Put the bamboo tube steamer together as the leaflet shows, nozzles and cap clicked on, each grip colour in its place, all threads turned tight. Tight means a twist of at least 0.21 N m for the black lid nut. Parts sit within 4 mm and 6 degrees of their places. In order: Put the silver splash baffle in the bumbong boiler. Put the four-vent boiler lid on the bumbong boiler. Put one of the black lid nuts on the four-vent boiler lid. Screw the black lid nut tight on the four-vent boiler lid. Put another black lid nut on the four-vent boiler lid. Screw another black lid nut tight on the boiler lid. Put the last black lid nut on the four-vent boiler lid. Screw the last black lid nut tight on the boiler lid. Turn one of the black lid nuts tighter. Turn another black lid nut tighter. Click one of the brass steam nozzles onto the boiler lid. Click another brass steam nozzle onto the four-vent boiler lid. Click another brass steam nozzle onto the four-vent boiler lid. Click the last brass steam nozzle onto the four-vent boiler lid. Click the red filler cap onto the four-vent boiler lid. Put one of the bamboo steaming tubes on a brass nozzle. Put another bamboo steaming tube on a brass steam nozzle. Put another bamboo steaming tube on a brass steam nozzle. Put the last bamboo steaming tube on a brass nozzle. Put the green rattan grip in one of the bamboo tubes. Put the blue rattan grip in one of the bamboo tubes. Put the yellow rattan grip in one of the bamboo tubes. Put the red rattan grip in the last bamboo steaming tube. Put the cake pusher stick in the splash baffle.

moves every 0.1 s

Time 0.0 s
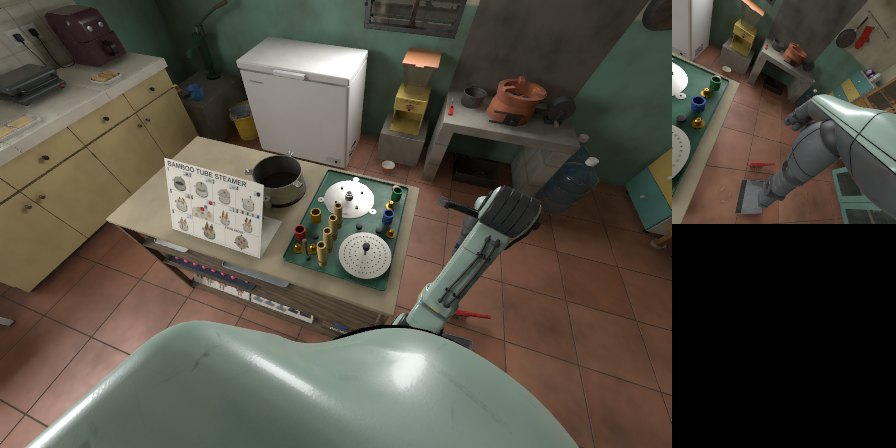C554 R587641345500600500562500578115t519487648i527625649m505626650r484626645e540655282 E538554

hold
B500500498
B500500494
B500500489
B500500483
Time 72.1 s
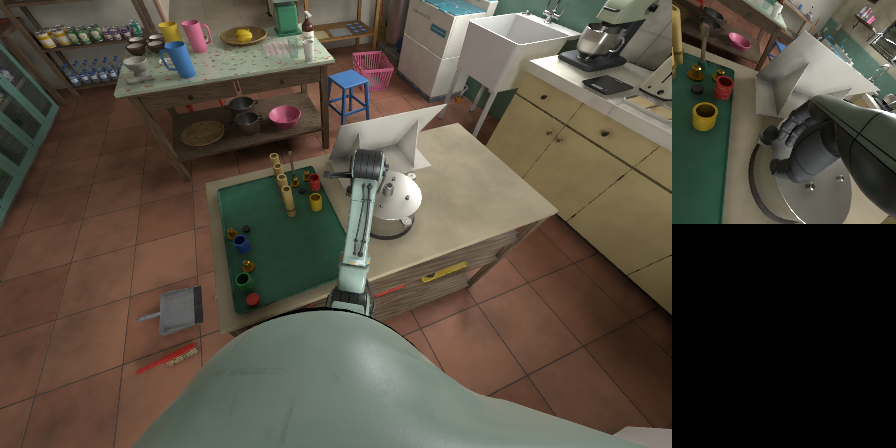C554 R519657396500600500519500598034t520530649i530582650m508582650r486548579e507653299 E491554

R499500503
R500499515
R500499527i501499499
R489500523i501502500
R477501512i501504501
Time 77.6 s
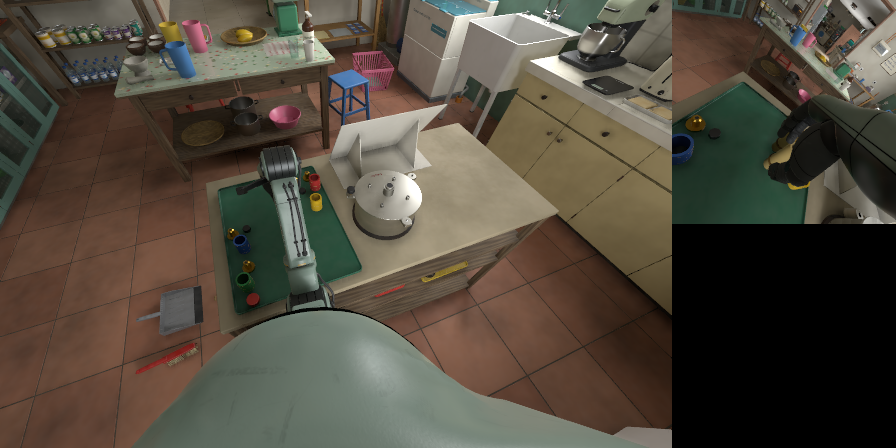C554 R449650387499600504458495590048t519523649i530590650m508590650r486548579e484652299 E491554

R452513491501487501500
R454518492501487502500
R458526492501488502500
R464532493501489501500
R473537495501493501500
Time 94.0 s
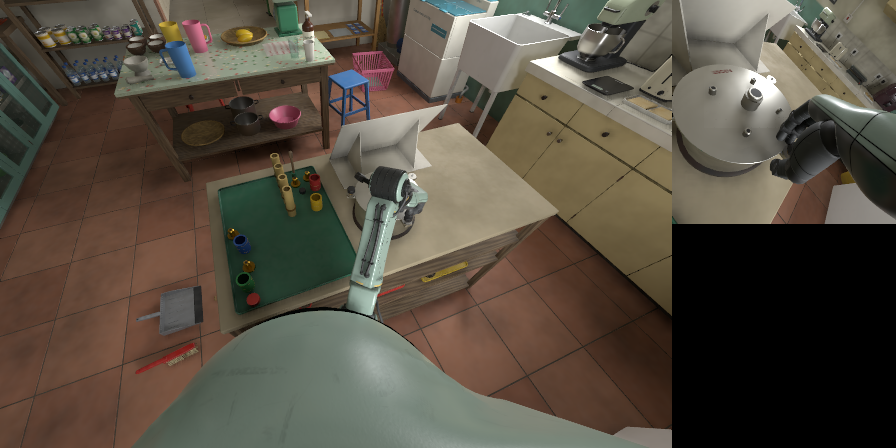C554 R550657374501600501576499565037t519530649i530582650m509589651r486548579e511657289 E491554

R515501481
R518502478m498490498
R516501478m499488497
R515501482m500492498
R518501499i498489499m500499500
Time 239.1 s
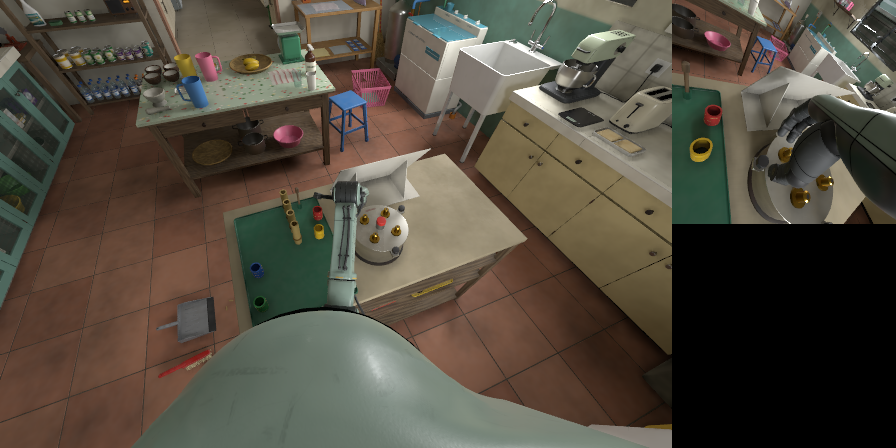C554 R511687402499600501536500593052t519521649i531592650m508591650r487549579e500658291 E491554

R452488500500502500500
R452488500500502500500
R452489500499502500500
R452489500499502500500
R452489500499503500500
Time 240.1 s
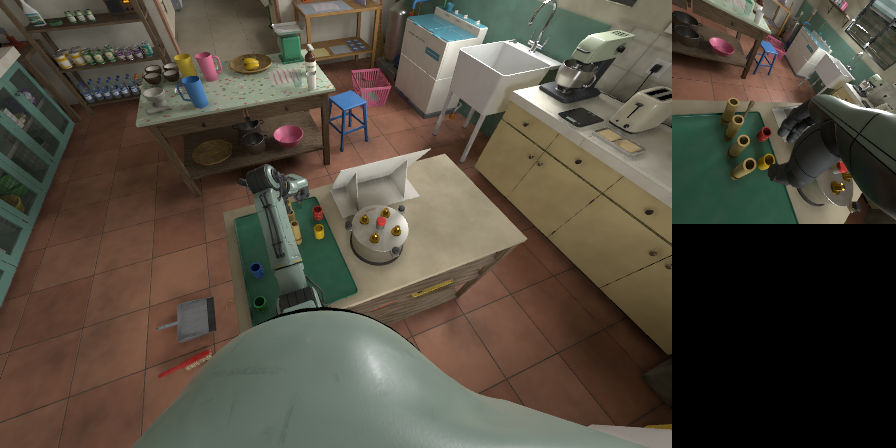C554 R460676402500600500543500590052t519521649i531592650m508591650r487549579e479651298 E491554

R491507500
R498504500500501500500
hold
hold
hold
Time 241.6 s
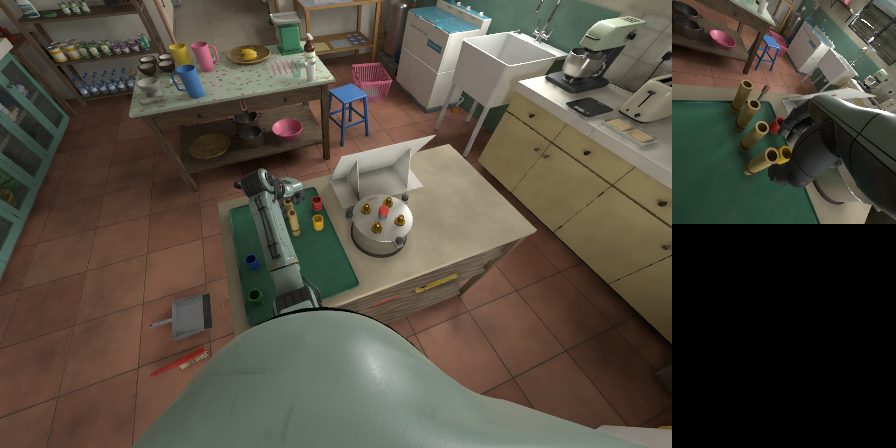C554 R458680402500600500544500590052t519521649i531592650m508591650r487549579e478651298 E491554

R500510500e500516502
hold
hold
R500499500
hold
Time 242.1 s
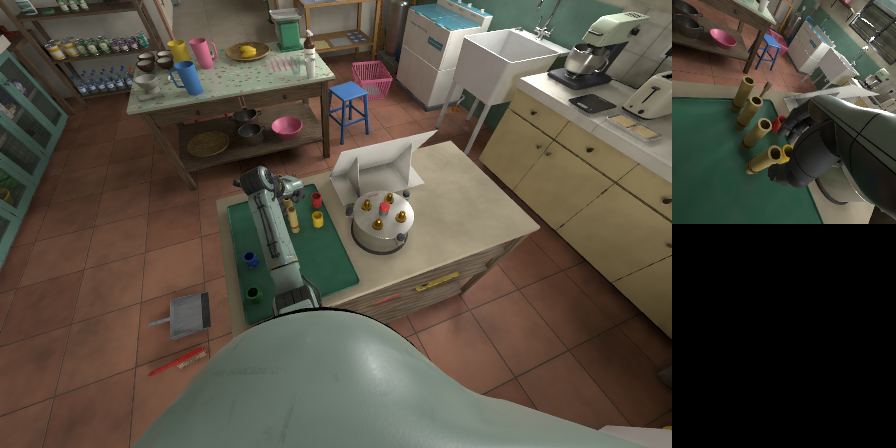C554 R458678402500600500544500590052t519521649i531592650m508591650r487549579e477651298 E491554

hold
R501500500500499500500
hold
hold
hold
hold
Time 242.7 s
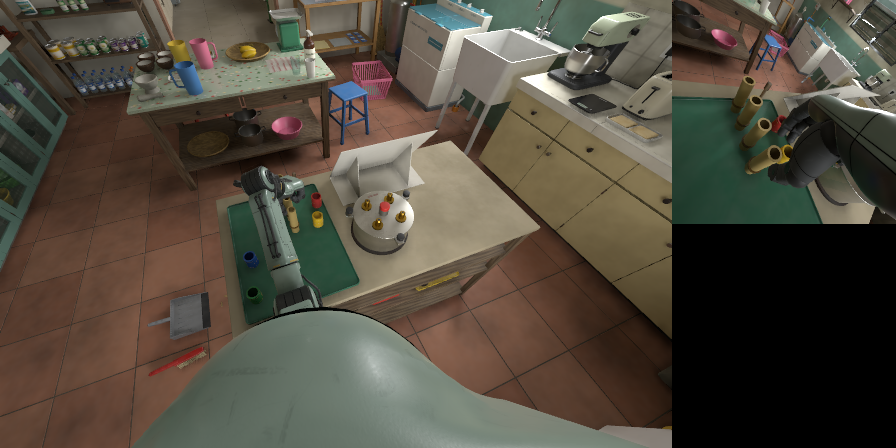C554 R458678402500600500543500590052t519521649i531592650m508591650r487549579e478651298 E491554

R500507500t500505500i500496500m500496500
R500513499t500507500i500494500m500495500
R500518499i500494500m500495500
R500519499t500504500i500494500m500494500
R500515500t500503500i500494500m500495500
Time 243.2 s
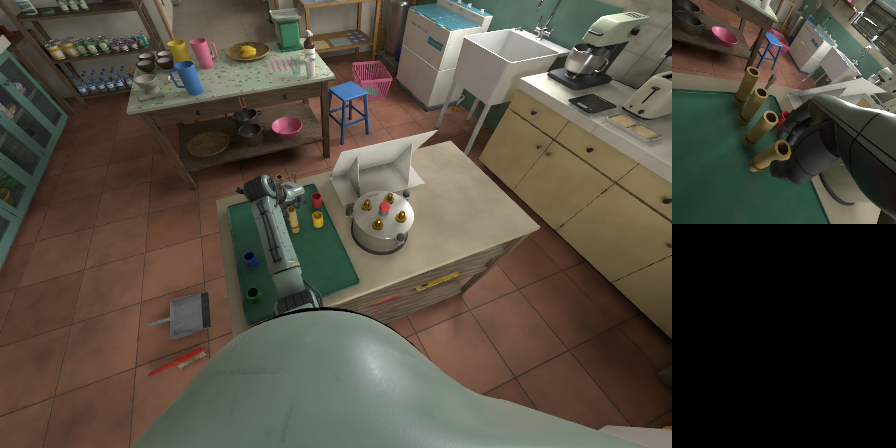C554 R458686402500600500543500590037t519528649i531584650m508584650r487549579e478652296 E491554

R500510500t500503500i500494500m500494500
R500505500t500504500i500494500m500494500
R500503500t500504500i500494500m500494500
R500501500t500504500i500494500m500494500
Rt500499500i500496500m500494500
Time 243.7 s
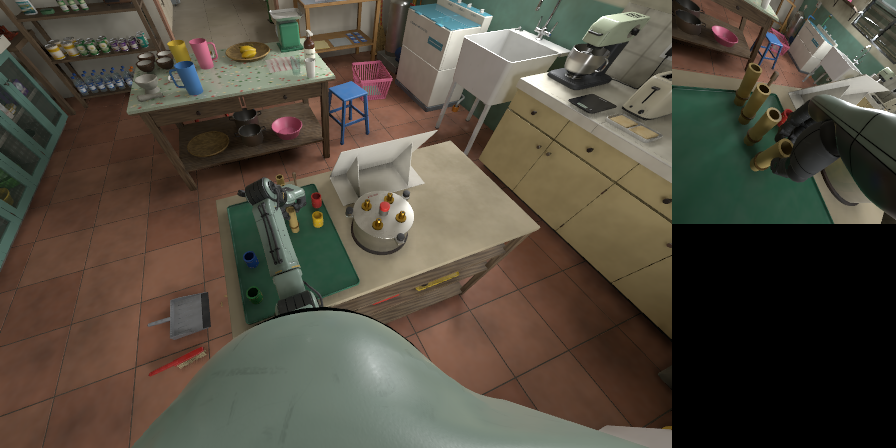C554 R458688402500600500543500590025t519532649i531576651m508576651r487549579e479653296 E491554

Rt501506499i499496499m500497499
Rt502519495i498492497m500494496r500500497
Rt503530490i498488495m500490494
Rt503531489i498486495m500488494r500500496
R500498500t503530490i498484495m499486495r500500497
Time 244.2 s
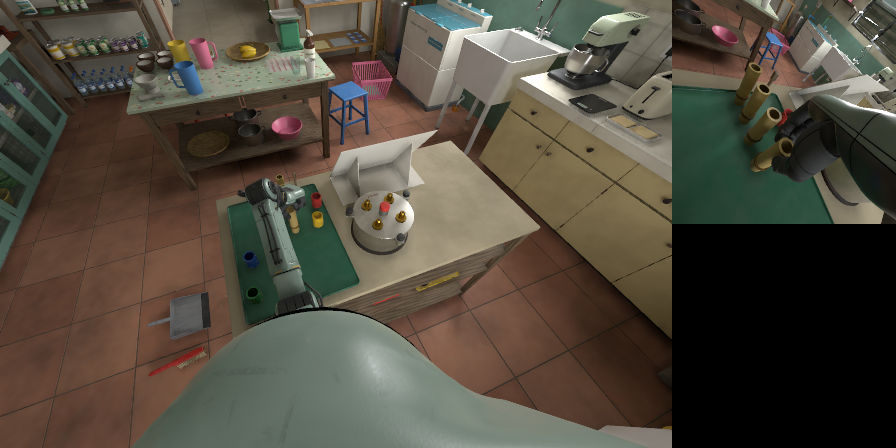C554 R458688402500600500543500590021t519535648i532575650m508575649r487549575e479653295 E491554

R500492500m499485494r500500497
R500484500t503528490r500500497
R502475500i496484494r500501497
R505467501
R515461503t504529490r500501497
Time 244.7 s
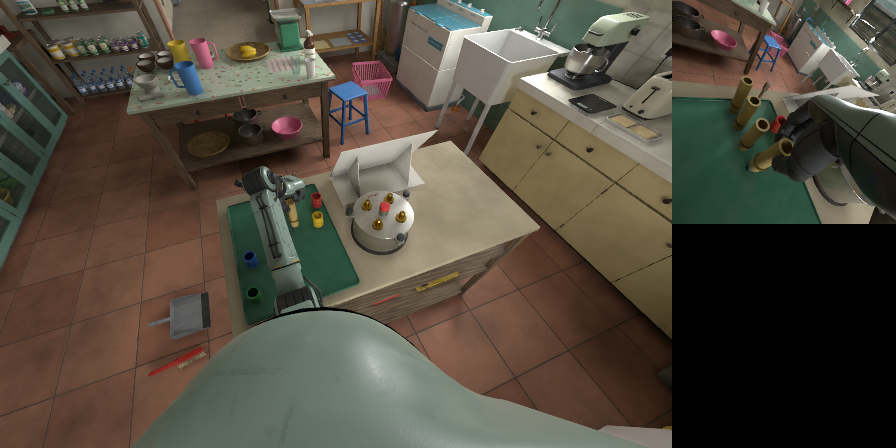C554 R459675402500600500543500590021t519535648i531575650m508575650r487550571e478651298 E491554

R525459504499498500500
R534462506r500501497
R541469507500498500500
R545475508500497500500
R547478508r500501499
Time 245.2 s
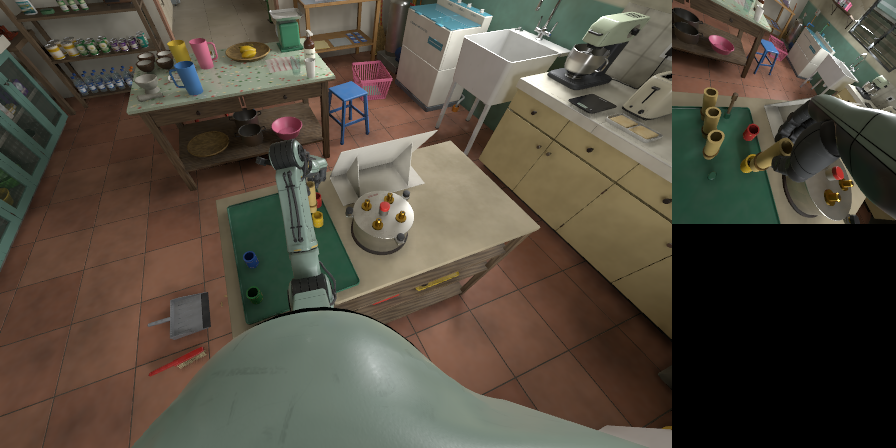C554 R481657406500600500539500592021t519535648i531575650m508575650r487551568e485648305 E491554

R548482508500498500500
R549485508500498500500
R551487508500498499500
R550488508500498499500
R550487508500498500500
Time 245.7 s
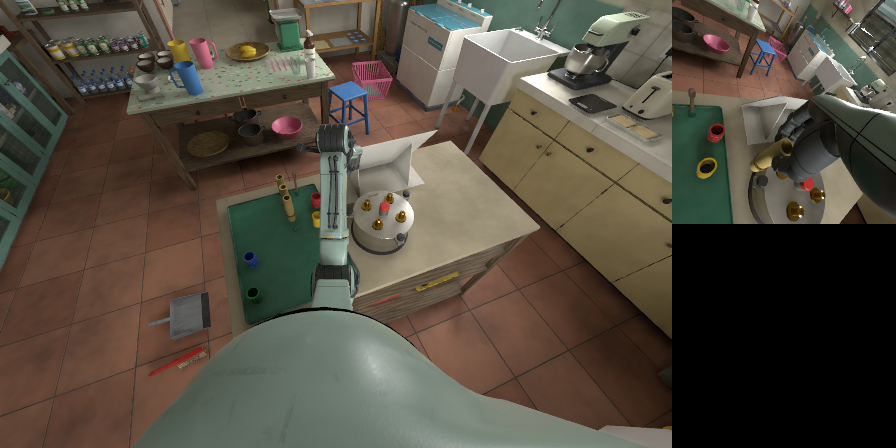C554 R508649410500600500536500593021t519535648i531575650m508575650r487551567e498644311 E491554

R550488508500498500500
R551488509500498500500
R551488509500498500500
R550488508501498500500
R550489508501498499500
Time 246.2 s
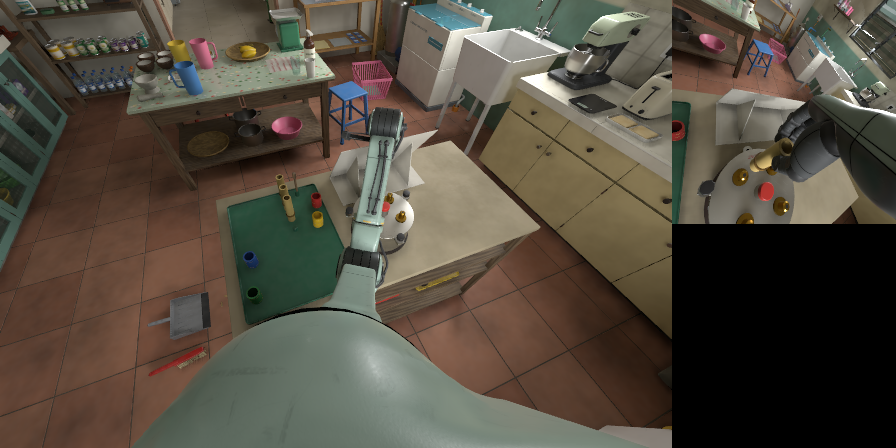C554 R536643415500600500532500595021t519535648i531575650m508575650r487551567e514637317 E491554

R547495507500498499500
R542502507500498500500
R527510504501499500500
R511513502
R502510500
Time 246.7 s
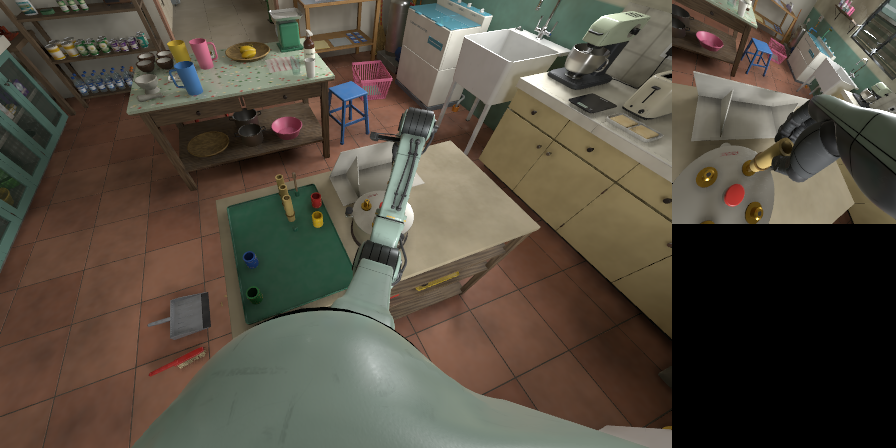C554 R552646418500600500529500596021t519535648i531575650m508575650r487551567e523633318 E491554

hold
hold
hold
hold
hold
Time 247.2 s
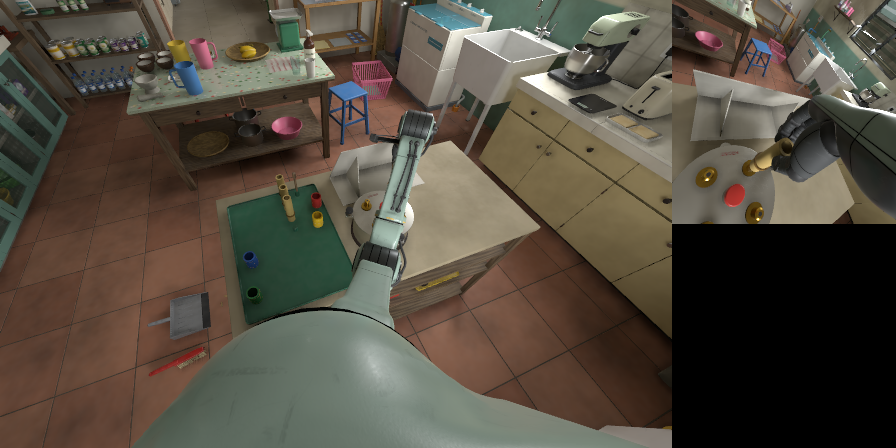C554 R552647418500600500529500596021t519535648i531575650m508575650r487551567e523634318 E491554

hold
R500501500
R500503500
R500505500
R500506501
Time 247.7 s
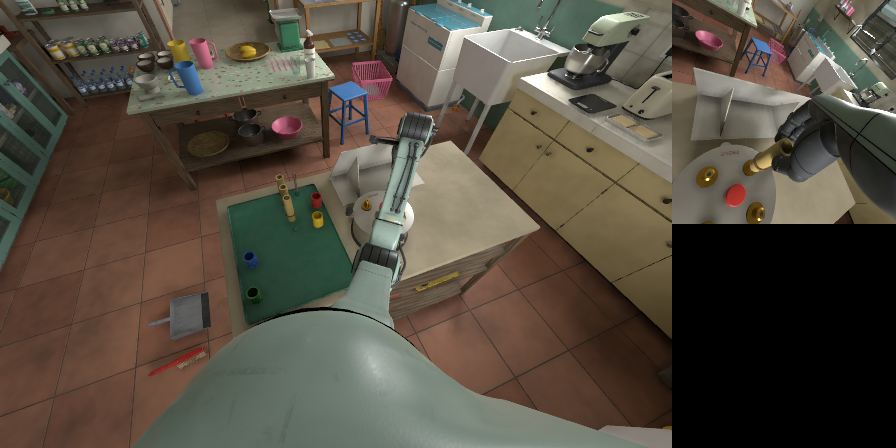C554 R552648418500600500529500596021t519535648i531575650m508575650r487551567e523634318 E491554

R500507501
R500508500
R500511499
R500512499
R500512500
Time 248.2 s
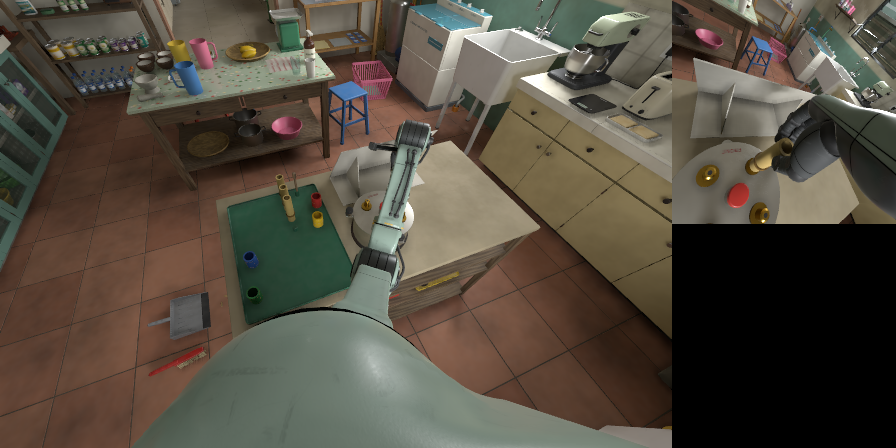C554 R552654418500600500529500596021t519535648i531575650m508575650r487551567e522636316 E491554

R500510500
R500507500
R500505500
hold
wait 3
Rt503515496i498491497m500493497
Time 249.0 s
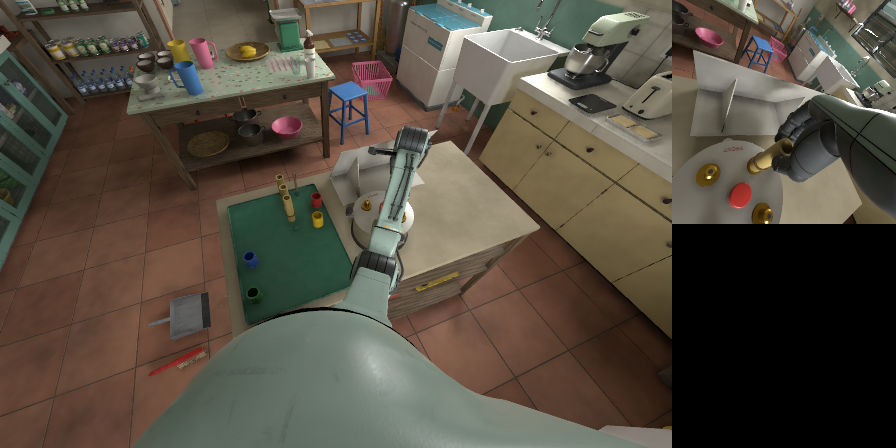C554 R552657418500600500529500596021t519535648i531575650m508575650r487551567e522637315 E491554

Rt501500500i500499500m500499500
Rt500499500i500501500m500501500
hold
Rt499500500i500501500m500501500
Ri500501500m500501500
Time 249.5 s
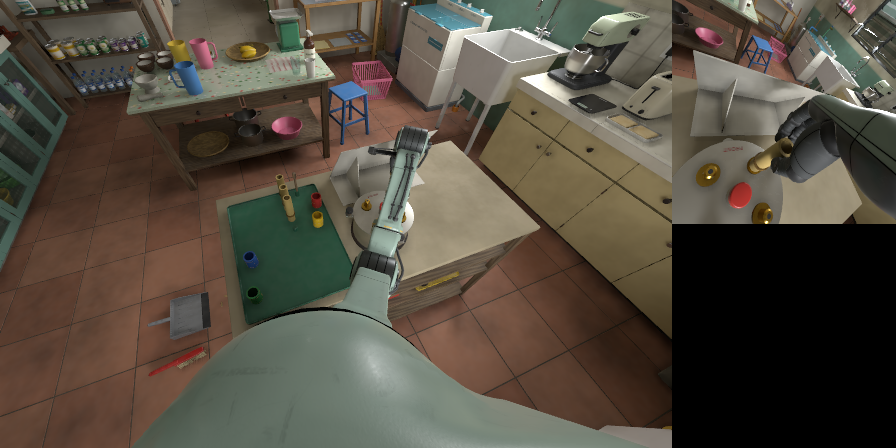C554 R552657418500600500529500596025t519532648i531577650m508576650r487551567e522637315 E491554

Rt500496500i500505500m500505500r500500501
Rt500496500i499507500m500507500r500498506
Ri499505500r500497508
Rt501500500i500501500m500502500r500497508
Rr500499506
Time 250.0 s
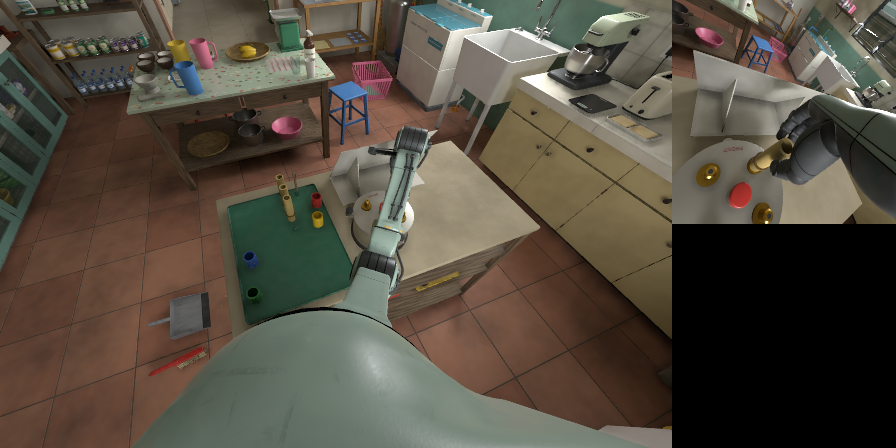C554 R552657418500600500529500596036t519528649i531583650m508583650r487548575e522637315 E491554

Rr500500504
Rt500501500
hold
Rr500500501
R498495500t500497500i500504500m500503500
R495486500t500493500i500507500m500507500
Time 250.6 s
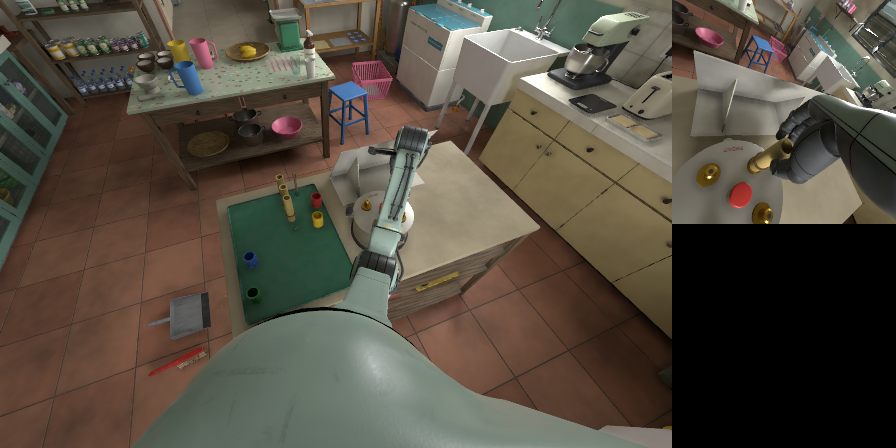C554 R552656418500600500529500596035t520529649i531583650m508583650r487548579e522637315 E491554

R485482500t500491500i500508500m500508500
R469484500500501500500t500494500
R456492499500502500500
R450502499500502500500
R448510499499502500500
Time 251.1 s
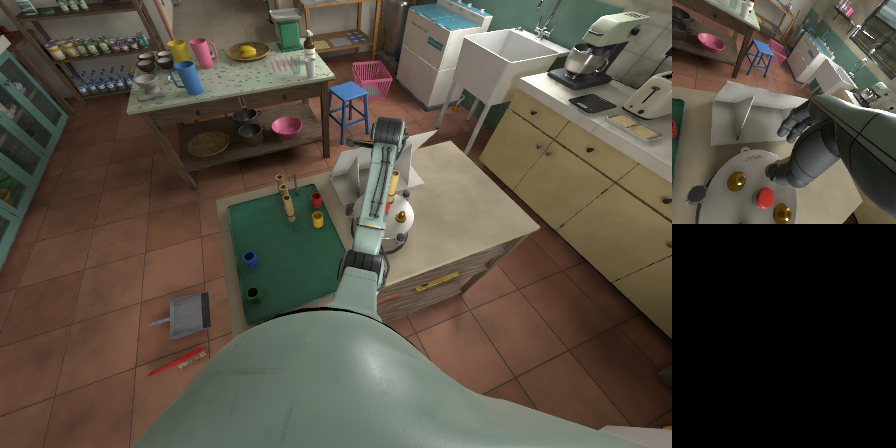C554 R534651418500600501532499595051t519521649i531591650m508591650r487548580e513639316 E491554

R449513499499502500500
R450513500500502501500
R450513500500502501500
R450513499500502500500
R449514499500502500500
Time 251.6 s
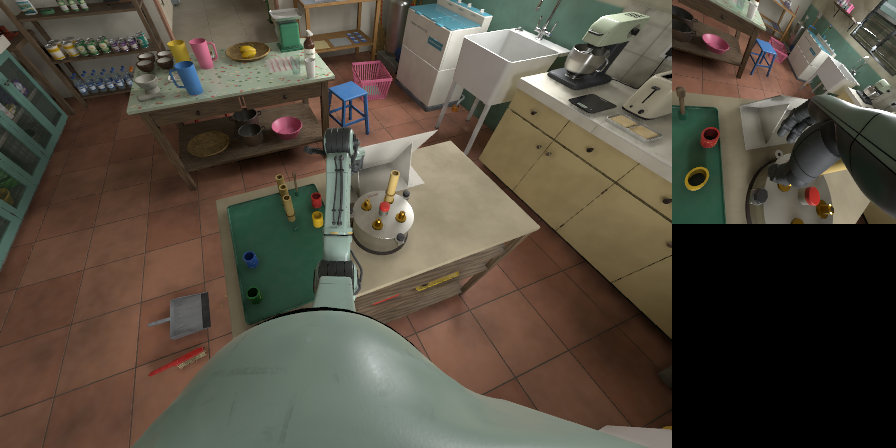C554 R506658417500600500536500593051t519521649i531591650m508591650r487548580e498643312 E491554

R449513499500502500500
R450513499500502500500
R450513499500502500500
R450513499500502500500
R450513499500502500500
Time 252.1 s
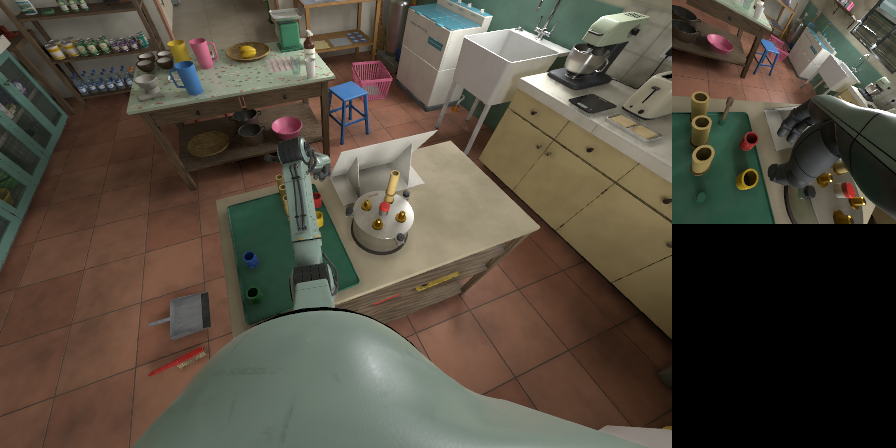C554 R478665417500600500540500592051t519521649i531591650m508591650r487548580e485644310 E491554

R450513499500502501500
R452514499500502501500
R456516500500502500500
R467518500500502500500
R484518499
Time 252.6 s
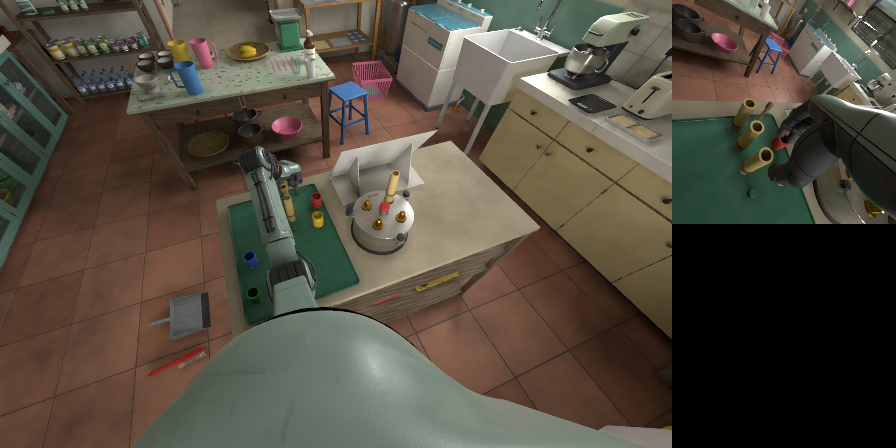C554 R453674417500600500544500590051t520521649i531591650m508591650r487548580e473641310 E491554

R496513500
R500506500
hold
hold
hold
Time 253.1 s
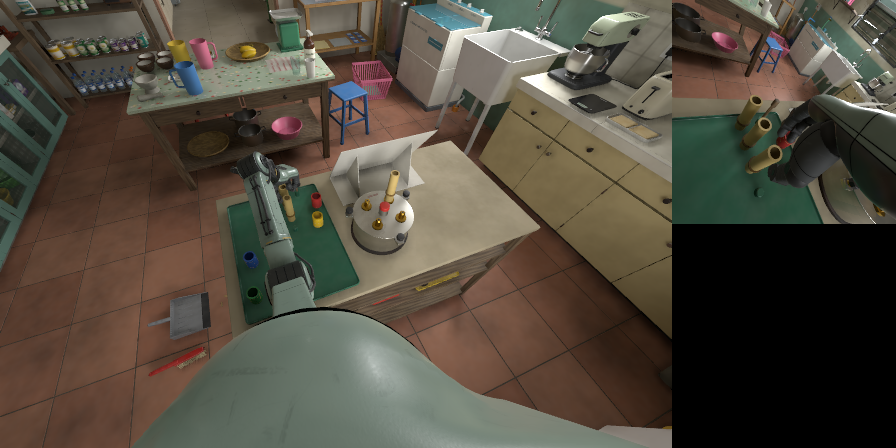C554 R452678417500600500544500590051t520521649i531591650m508591650r487548580e473642310 E491554

hold
hold
R500506500t500504500i499495500m500496500
R500513499t500506500i499493500m500495500
R500518499i500493500m500495500
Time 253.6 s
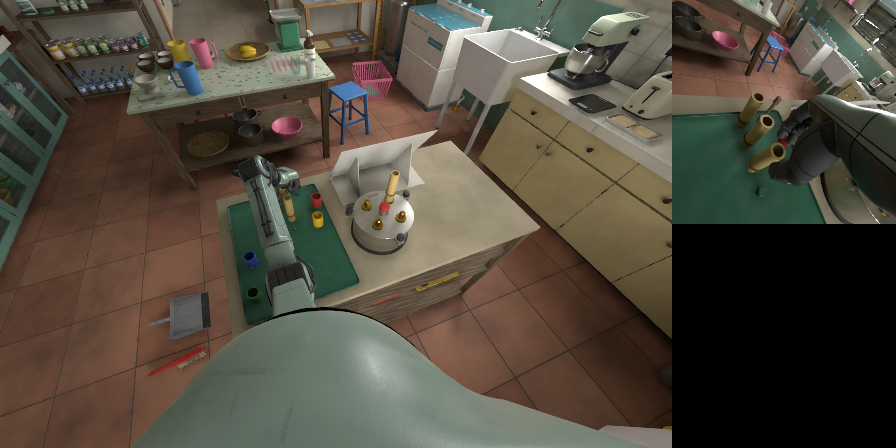C554 R452682416500600500544500590042t520525649i530586650m508587650r487548580e473642309 E491554

R500518500t500504500i500493499m500495500
R500515500t500504500i500493499m500495500
R500510500i500494500m500495500
R500505500t500504500i500496500m500495500
R500502500t500504500i500496500m500495500
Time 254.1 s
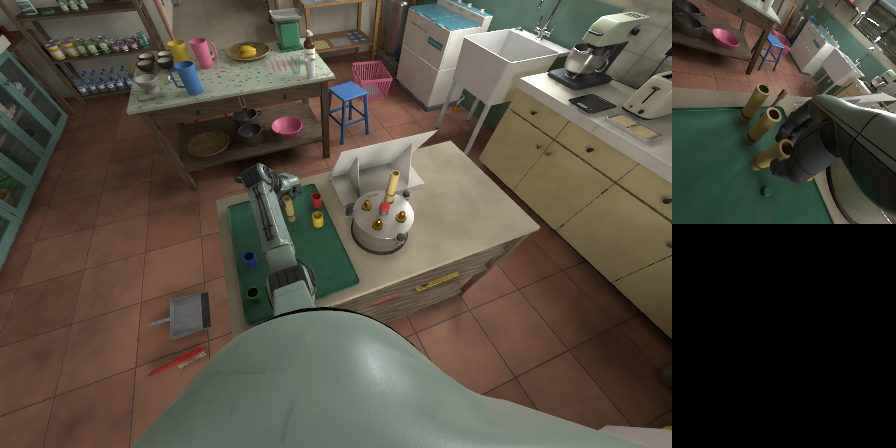C554 R452688416500600500544500590029t520530649i531577650m508580650r487548580e474643308 E491554

Rt500504500i500495500m500495500
Rt500504500i500495500m500495500
Rt500505499i500498499m500498499
Rt501517496i499494498m500493497r500500497
Rt502528491i498489496m500489495r500500496
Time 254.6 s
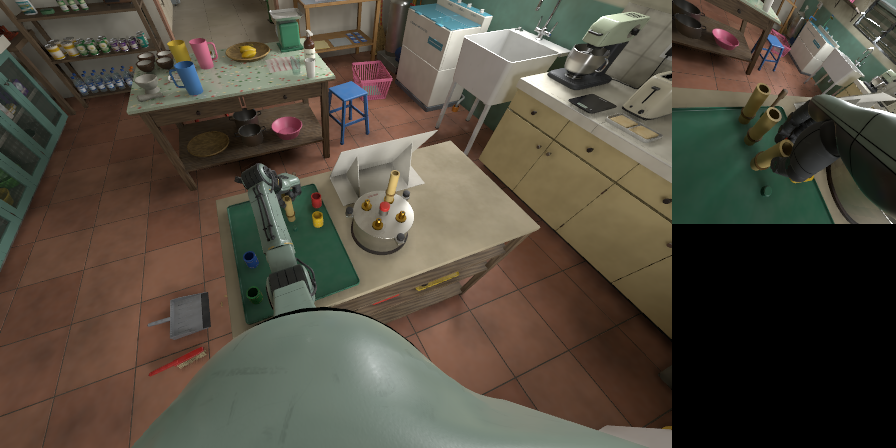C554 R452688416500600500544500590023t520534649i531574650m508577650r487548578e474643308 E491554

Rt503530490i498487495m500486494
R500498500t503530490i497484495m499484494r500500497
R500492500t503529490m499484493r500500497
R500483500r500500497
R502473500r500501497
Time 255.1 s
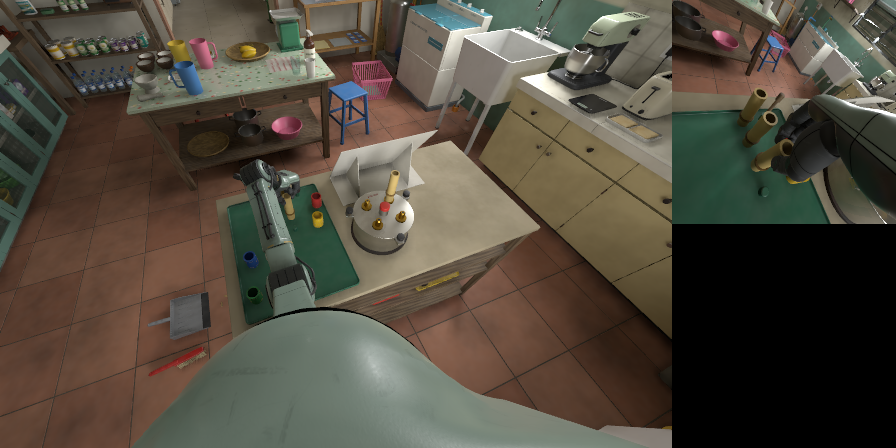C554 R452683416500600500544500590021t520534648i530573650m507576650r487548573e474643308 E491554

R507466499500499500500r500501497
R519462498500497500500
R531462497499496500500r500501497
R540466497499495500500
R546471496499495500500
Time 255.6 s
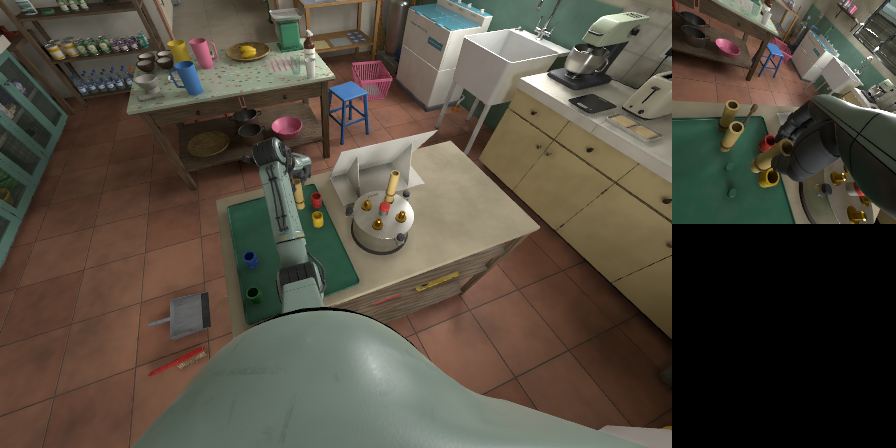C554 R467663415500600500537500593021t520535648i531574650m507575649r487550569e479643310 E491554

R549477496499496500500m500486494r500502499
R550480496500496500500
R551482495500495500500
R552484495499495499500
R552485495499496499500
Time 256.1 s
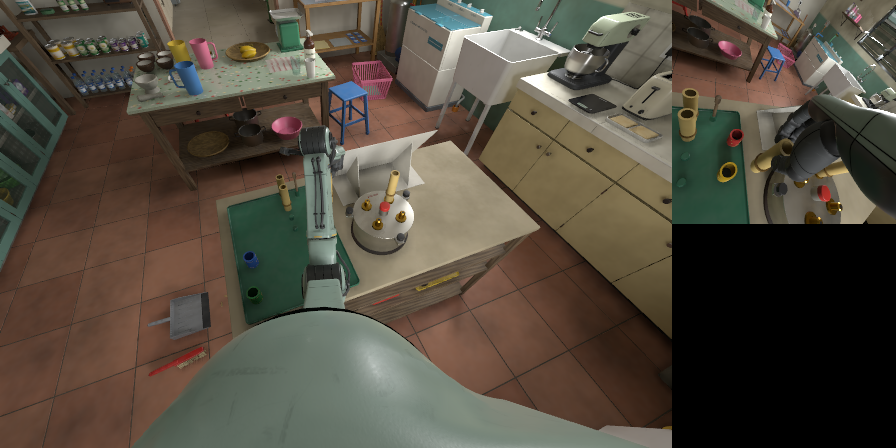C554 R495652412500600500529500596021t520535648i531574650m507575649r487552568e493644311 E491554

R551484496500496500500
R551483495500495500500
R551484495499495500500
R550486496499496500500
R545490496500497500500
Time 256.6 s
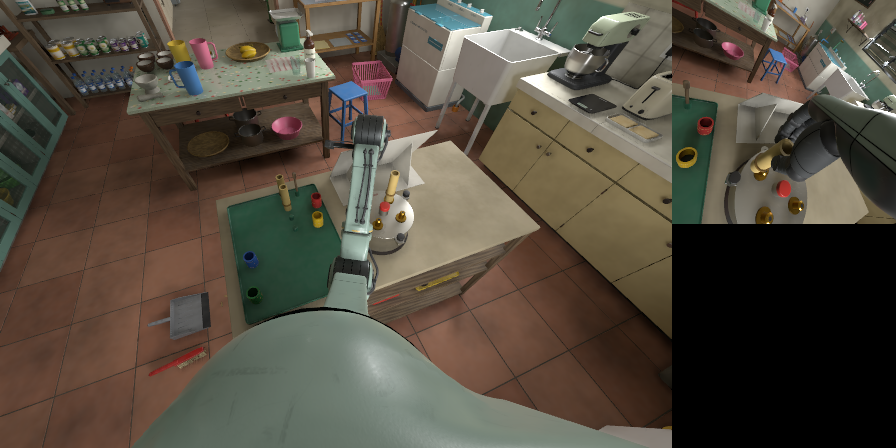C554 R523644410500600499521501598021t520535648i531574650m507575649r487552568e508641314 E491554

R531499497500498500500
R516507498
R505507499500500499500
R500503500
hold
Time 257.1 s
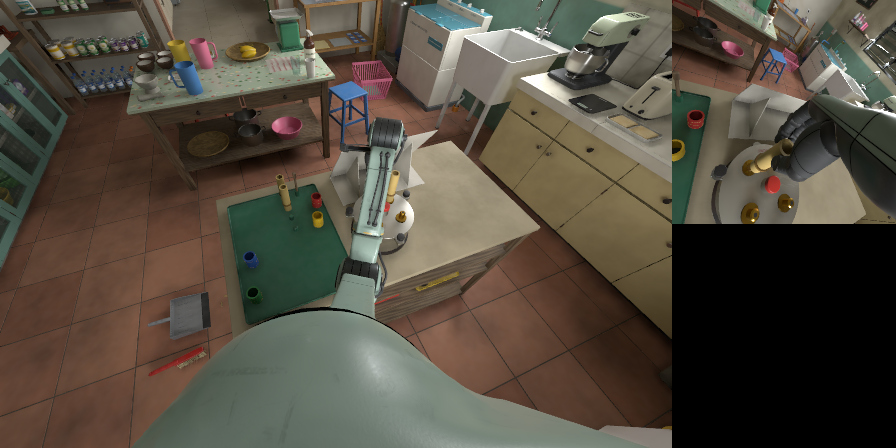C554 R530646409500600499519501598021t520535648i531574650m507575649r487552568e513642313 E491554

hold
hold
hold
hold
R500501500501500500500
R499503500501500501500
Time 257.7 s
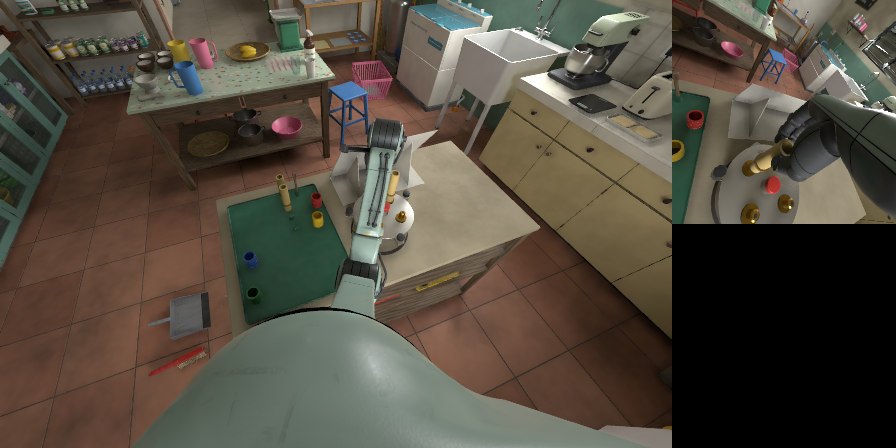C554 R530647409500600500519500598021t520535648i531574650m507575649r487552568e513642312 E491554

R499505500501500501500
R500507501
R500508500
R499509500
R500510500i498484494m500487495
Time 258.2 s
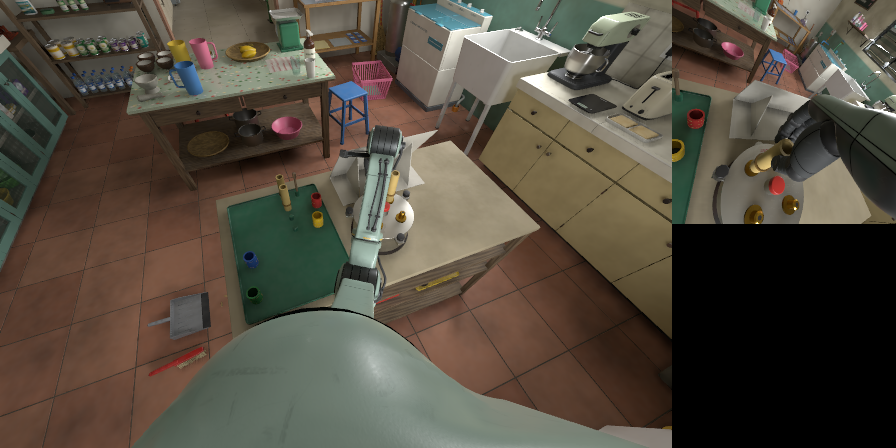C554 R529651409499600501519499598021t520535648i531574650m507575649r487552568e513644310 E491554

R500512500
R500512500
R500510500
R500507500
R500505500
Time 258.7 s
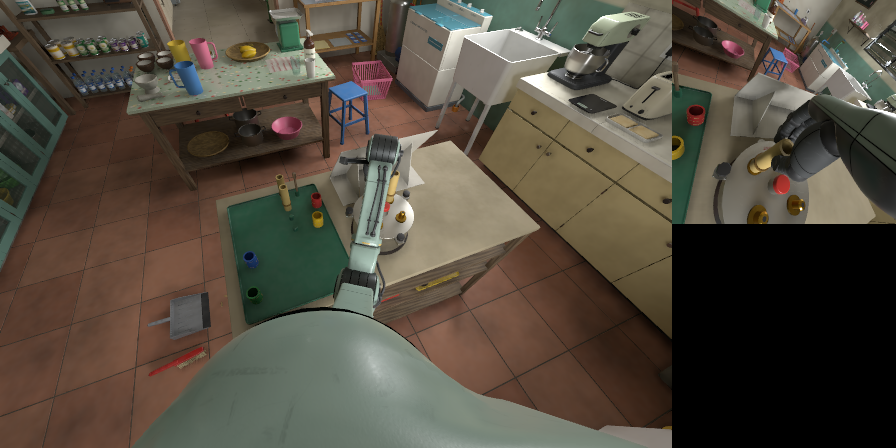C554 R529656409499600501519499598021t520535648i532573650m508576650r487552568e512646308 E491554

hold
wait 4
Rt502515496i498492497m500493498
Rt501500500i500499500m500499500
Rt500499500i500501500m500501500
hold
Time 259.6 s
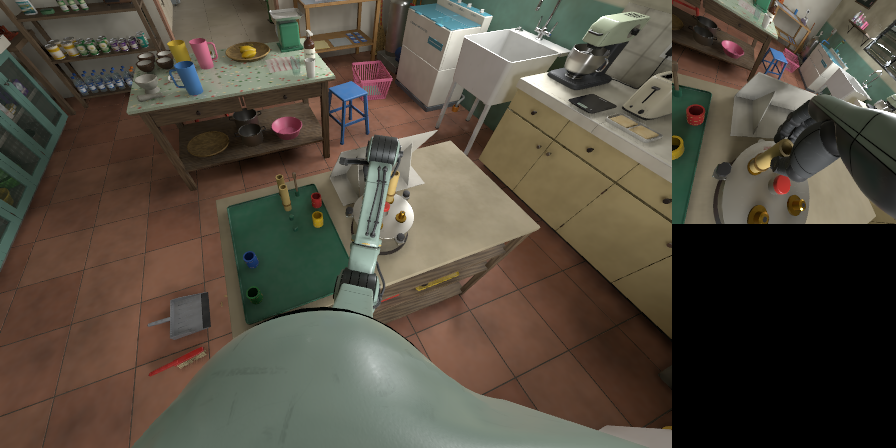C554 R529657409500600501519499598024t520532649i532574650m508576650r487552568e512646308 E491554

Rt500500499i500501500m500501500
Ri500501500m500501500
Rt500496500i500505500m500505500r500500501
Rt500495500i499509499m500506499r500498505
Rt500497501i499507500m500504500r500497508
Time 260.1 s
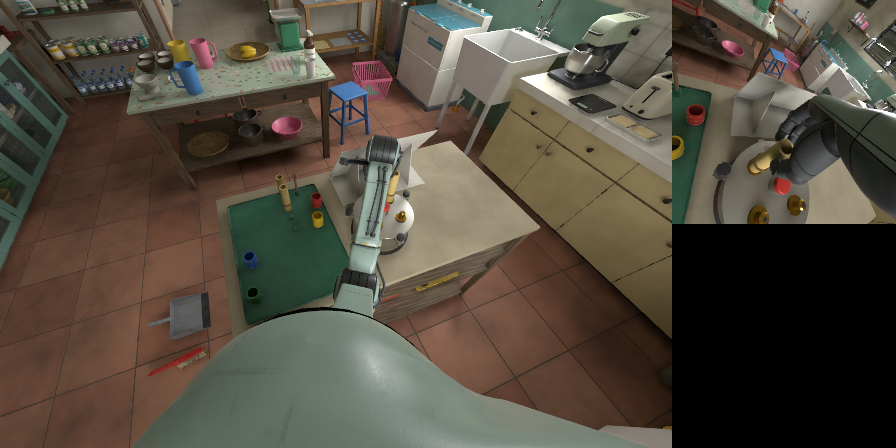C554 R529657409499600501519499598035t520528648i532582650m508582649r487551571e512646308 E491554

Rt499500500i499503500r500497508
Rt500502500r500499506
hold
Rr500500502
Ri500499500
hold
R497497500t500496500i500504500m500504500r500500501
